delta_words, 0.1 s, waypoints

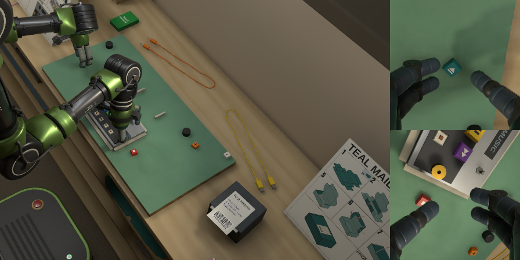R -75 1120 818, 16 95 26, 24 -29 93, 34, tips 0 -26 146, 12 25 147, -12 25 147. L -265 1160 1127, 0 100 0, -51 0 86, 33, tips 0 26 146, 12 -24 147, -12 -24 147. Base. Camera 1215, 8 80 59, 99 -10 0

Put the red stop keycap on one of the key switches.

R right 9 down 8 near 20 tipnear 16 ccw 44 tipleft 3 open 1t500500500i500500500m500500500 L right 0 tipaway 0 open 1t500500500i500500500m500500500 B500500500
